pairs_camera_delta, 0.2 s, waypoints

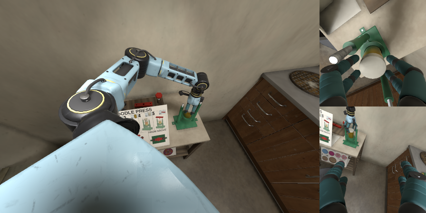R 524 219 206, -11 -32 94, 89 -46 -5, 112, tips 19 -66 131, 19 66 131, -19 66 131, -19 -66 131. L 194 11 685, 0 58 81, 37 -76 54, 55, tips 18 36 131, 19 -35 131, -19 -35 131, -19 35 131. Base. Head 49 54. Camera 749, 0 -58 -81

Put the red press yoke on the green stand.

R: position x=+0 y=+0 z=+0 | L: position x=+0 y=-16 z=-22 thumb thumb_x=+0 thumb_y=+0 thumb_z=+0 middle middle_x=+0 middle_y=+0 middle_z=+0 ring ring_x=+0 ring_y=+0 ring_z=+0 | base forward=+0 left=+0 turn_left=+0.0 | head pan=-0.1 tilt=+0.0
